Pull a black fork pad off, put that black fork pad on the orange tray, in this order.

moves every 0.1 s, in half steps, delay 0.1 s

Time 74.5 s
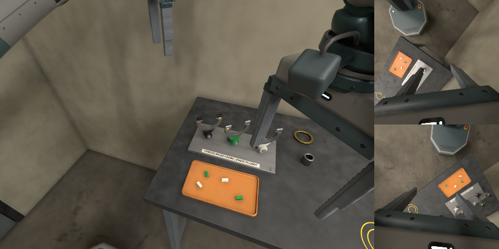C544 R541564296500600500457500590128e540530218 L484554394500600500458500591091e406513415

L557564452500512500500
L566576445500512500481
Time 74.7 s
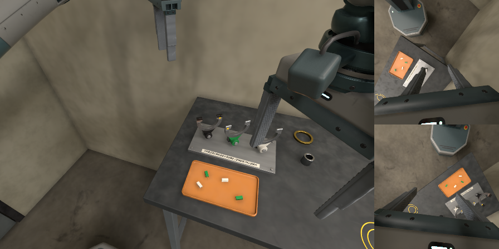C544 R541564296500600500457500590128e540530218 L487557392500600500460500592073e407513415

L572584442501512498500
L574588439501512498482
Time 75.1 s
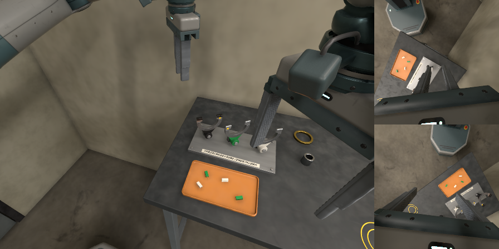C544 R541564296500600500456500590128e540530218 L499571383499600500467500594036e418517412

L558592450498514499500
L547586462499512497500
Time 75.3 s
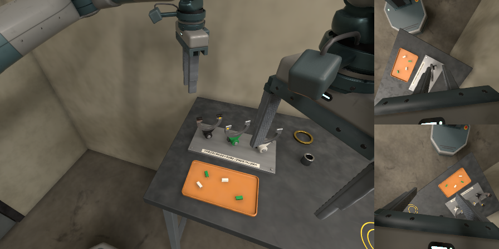C544 R541564296500600500456500590128e540530218 L505581378499600500471499596036e427521410

L531572474499510497500
L516556484501510498500
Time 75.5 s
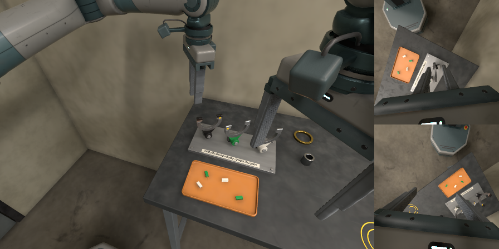C544 R541564296500600500457500590128e540530218 L508586376499600500474500597036e429523409

L505536491
L500520496
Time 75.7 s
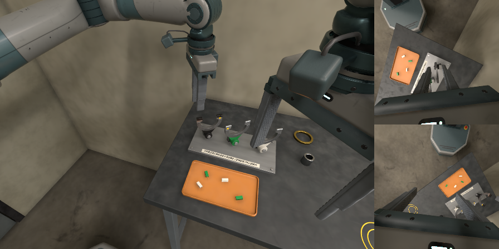C544 R541564296500600500457500590128e540530218 L510591375500600500476500597036e431526408

hold
L499500497
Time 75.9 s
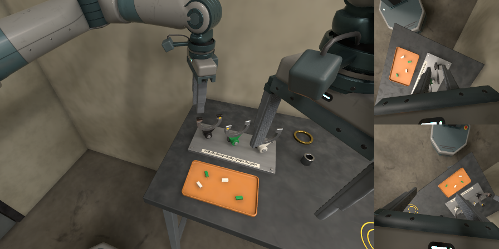C544 R541564296500600500457500590128e540530218 L510592375500600500477500597036e432527408

hold
hold
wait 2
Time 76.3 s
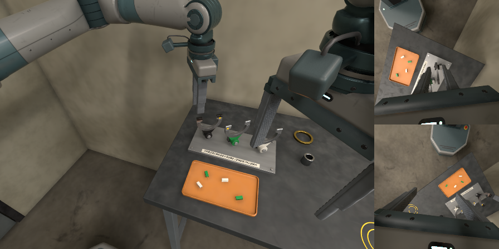C544 R541564296500600500457500590128e540530218 L510593375500600500477500597036e432527408

L498496496
L496496495
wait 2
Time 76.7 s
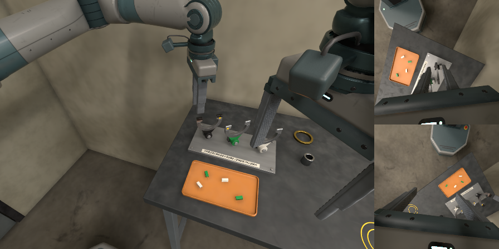C544 R541564296500600500457500590128e540530218 L510592374500600500477500597036e432527408

hold
L498500499500500500495
